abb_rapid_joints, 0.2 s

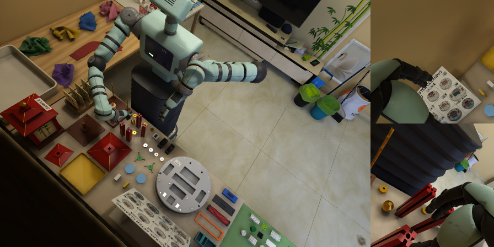R joints 65 11 -60 63 136 -118 -60, 383 37 192, -1 -1 -100, -94 34 1, 44, tips 13 11 105, 20 68 105, 6 67 105. L joints 11 127 19 123 131 -75 68, 365 295 555, 1 0 -100, -100 -1 -1, 81, tips 13 10 103, 18 -89 104, 3 -90 105. Torso joints 355. Base. Camera 822 512 1320, -51 -15 -85, -59 78 22
T_ROB_R: MoveAbsJ [64.8,10.9,-60.5,62.6,136.3,-118.3,-60.1], vmax, fine, tool0;
T_ROB_R: g_MoveTo 43.8;
T_ROB_R: Set_thumb [12.8,11.2,104.8];
T_ROB_R: Set_index [19.8,67.8,105.1];
T_ROB_R: Set_middle [5.8,67.3,105.4];
T_ROB_L: MoveAbsJ [11.3,127.0,19.2,123.2,130.7,-74.6,67.9], vmax, fine, tool0;
T_ROB_L: g_MoveTo 80.6;
T_ROB_L: Set_thumb [12.7,10.4,103.3];
T_ROB_L: Set_index [17.8,-89.0,104.3];
T_ROB_L: Set_middle [3.5,-89.5,105.2];
Set_torso [355.4];
Set_base [0.0,0.0,0.0];

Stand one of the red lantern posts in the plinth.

T_ROB_R: MoveAbsJ [63.9,9.6,-60.4,60.5,134.6,-118.5,-63.0], vmax, fine, tool0;
T_ROB_R: Set_thumb [13.1,10.4,104.7];
T_ROB_R: Set_index [20.1,68.3,105.5];
T_ROB_L: MoveAbsJ [11.3,126.9,19.2,123.2,130.7,-74.5,67.8], vmax, fine, tool0;
Set_base [0.1,-0.1,0.0];
